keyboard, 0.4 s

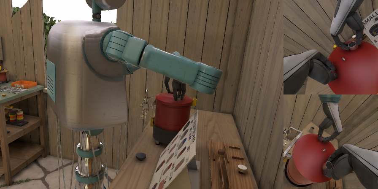R 204 320 1113, 2 100 0, 59 -1 80, 22, tips 16 29 124, 21 67 125, 4 64 125. L 188 320 1231, 3 100 -1, -99 3 12, 9, tips 15 -33 124, 21 -57 125, 3 -59 125. Base. Camera 1401, 2 27 96, 100 -6 0

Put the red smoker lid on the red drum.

R> f1 z4 thumb -2 -20 5 index 1 16 4 middle 0 7 2 L> f1 z4 thumb -1 20 6 index 0 -12 4 middle -1 -11 5
